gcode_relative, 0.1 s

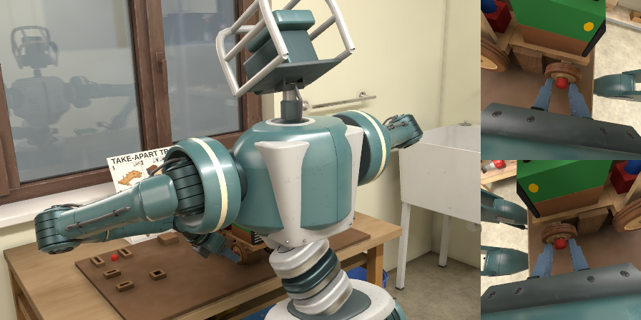R 300 -174 63, -1 70 -71, 100 1 0, 30. L 298 -14 62, 1 -70 -71, -100 -1 0, 30. Base. Camera -709 647 640, 79 -56 -25, -58 -81 -4

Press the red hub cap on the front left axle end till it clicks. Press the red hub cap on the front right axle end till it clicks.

T1 G91 G1 X0.2 Y-3.4 Z-1.1 A-2.4 B-0.1 C0.0 S29.6
T2 G91 G1 X0.5 Y3.2 Z-1.3 A2.5 B0.0 C-0.2 S29.8
